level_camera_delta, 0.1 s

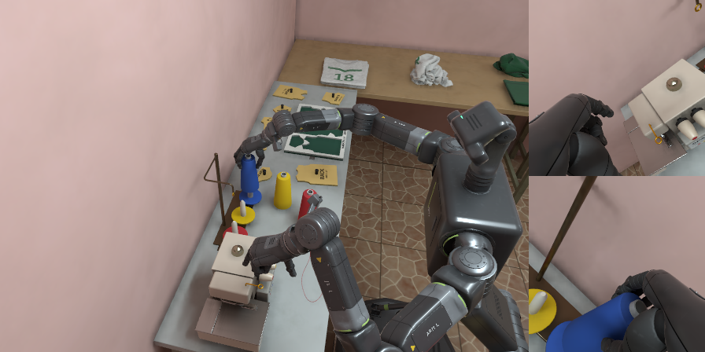R -59 934 1098, -9 100 2, -99 -9 4, 47, tips 13 21 124, 23 82 125, 4 84 126, -13 76 121, -28 78 109. L 6 782 539, 0 100 0, 97 0 -25, 72, tips 15 12 123, 15 -105 124, 6 -43 74, -10 -40 66, -21 -39 59. Base. Camera 1127, 0 67 74, 100 1 0

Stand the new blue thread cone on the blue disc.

R500534499500500500485t504539485i498477496m501486498r501496499l500500500 L500500500500500500501t500500500i500500500m500500500r500500499l500500500 B500500500
